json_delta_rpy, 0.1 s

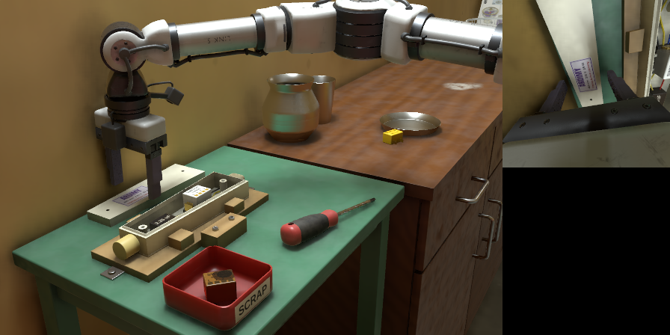R 871 224 818, 6 -1 -100, -100 -1 -6, 75. Base. Camera 244 770 1179, 54 -75 -39, -82 -57 -3

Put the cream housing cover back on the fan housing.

{"arm": {"position": {"x": 0.0, "y": 0.2, "z": -3.7}, "grip": 0.70}}
